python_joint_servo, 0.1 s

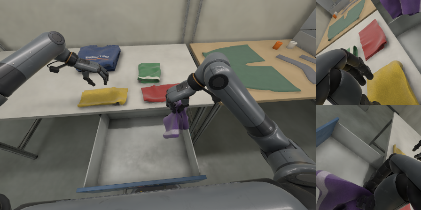R joints 21 44 -14 138 80 -94 -21, 409 -104 960, 1 -3 -100, 7 100 -3, 1, tips 21 31 123, 24 50 125, 6 47 125, -13 48 121. L joints 57 64 -46 80 113 -75 -58, 626 262 946, 0 -3 -100, -19 98 -3, 42, tips 17 -18 124, 26 -76 125, 6 -76 125, -15 -76 121. Torso joints 618. Base. Head -5 52. Camera 125 -6 1365, 61 -5 -79, -9 -100 0
right.servo_j([0.359, 0.763, -0.251, 2.405, 1.397, -1.645, -0.371])
right.gripper.move(0.001)
right.move_thumb(0.021, 0.031, 0.123)
right.move_index(0.024, 0.050, 0.125)
right.move_middle(0.006, 0.047, 0.125)
right.move_ring(-0.013, 0.048, 0.121)
left.servo_j([0.996, 1.125, -0.800, 1.396, 1.975, -1.305, -1.005])
left.gripper.move(0.042)
left.move_thumb(0.017, -0.018, 0.124)
left.move_index(0.026, -0.076, 0.125)
left.move_middle(0.006, -0.076, 0.125)
left.move_ring(-0.015, -0.076, 0.121)
torso.move(0.618)
base.move(0.000, 0.000, 0.000)
head.move(-0.086, 0.909)

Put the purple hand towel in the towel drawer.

right.servo_j([0.351, 0.747, -0.353, 2.391, 1.310, -1.632, -0.403])
right.gripper.move(0.000)
right.move_thumb(0.023, 0.071, 0.103)
right.move_index(0.022, 0.024, 0.110)
right.move_middle(0.006, 0.035, 0.117)
right.move_ring(-0.012, 0.048, 0.121)
left.move_ring(-0.016, -0.076, 0.121)
